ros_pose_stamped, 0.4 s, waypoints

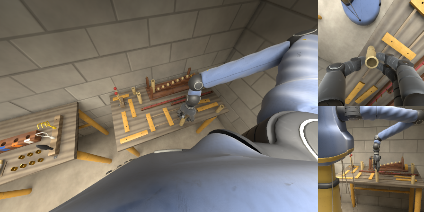R 418 -322 142, 0 0 -100, 83 56 0, 26, tips 0 -25 176, 15 23 177, -15 23 178. Base. Head -16 58. Camera 121 -27 920, 50 -14 -85, -28 -96 0
pose: {position: {x: 0.4178, y: -0.3220, z: 0.1425}, orientation: {x: 0.469, y: 0.883, z: -0.001, w: 0.002}}
gripper: {position: 0.0255}
thumb: {thumb_x: 0.0000, thumb_y: -0.0249, thumb_z: 0.1760}
index: {index_x: 0.0152, index_y: 0.0230, index_z: 0.1775}
middle: {middle_x: -0.0152, middle_y: 0.0234, middle_z: 0.1781}
base: {forward: 0.0000, left: 0.0000, turn_left: 0.000}
head: {pan: -0.279, tilt: 1.018}

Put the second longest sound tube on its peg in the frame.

pose: {position: {x: 0.5519, y: -0.2926, z: 0.2007}, orientation: {x: 0.486, y: 0.874, z: 0.001, w: 0.004}}
gripper: {position: 0.0105}
thumb: {thumb_x: 0.0000, thumb_y: -0.0162, thumb_z: 0.1732}
index: {index_x: 0.0152, index_y: 0.0175, index_z: 0.1758}
middle: {middle_x: -0.0152, middle_y: 0.0153, middle_z: 0.1751}
